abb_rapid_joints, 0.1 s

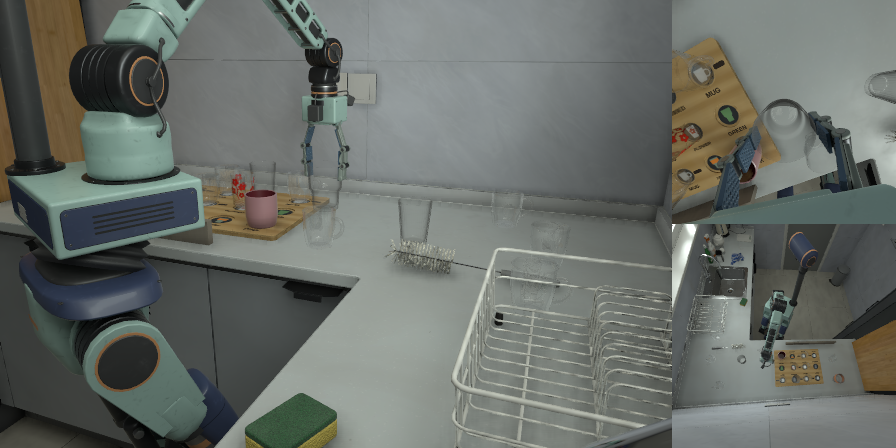R joints -26 44 -12 88 12 49 -10, 563 165 147, 0 1 -100, 32 -95 0, 85. Torso joints 380. Base. Camera -272 -868 447, 61 73 -31, 76 -65 -1
MoveAbsJ [-25.6,43.8,-12.5,88.4,11.8,48.8,-10.0], vmax, fine, tool0;
g_MoveTo 84.5;
Set_torso [380.1];
Set_base [0.0,0.0,0.0];

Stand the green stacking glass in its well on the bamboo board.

MoveAbsJ [-27.8,40.4,-12.6,86.4,10.3,54.2,-8.2], vmax, fine, tool0;
g_MoveTo 67.4;
